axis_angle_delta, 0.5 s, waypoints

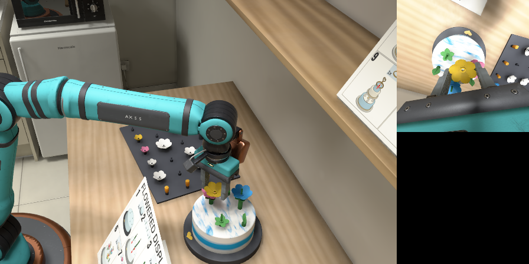R 785 -172 186, 0 1 -100, -73 69 1, 52. Camera 670 -948 982, 7 79 -61, 100 -8 1

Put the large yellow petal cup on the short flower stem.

position: 1.5 -4.5 -2.4; rotation: -0.08 -0.08 -0.99 3.5; gripper: 5.0
